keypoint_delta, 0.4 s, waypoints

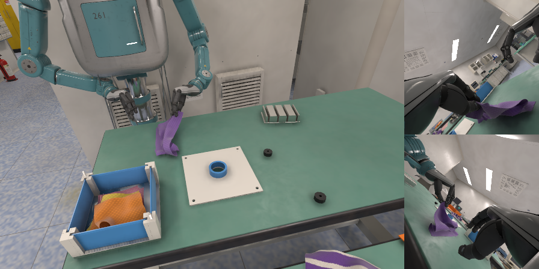R -315 428 787, 46 71 -54, 46 -71 -53, 44, tips 15 17 125, 21 76 126, 4 76 126. L -139 419 753, -35 68 -64, 32 73 60, 0, tips 14 -38 125, 23 -47 124, 5 -47 125. Base. Camera 503, -5 57 82, 100 8 0

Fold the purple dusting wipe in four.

R500499499497503503501497498t500500500i500500500m500499500 L512485516515504496517505495t503479492i497511495m500506497 B500501500
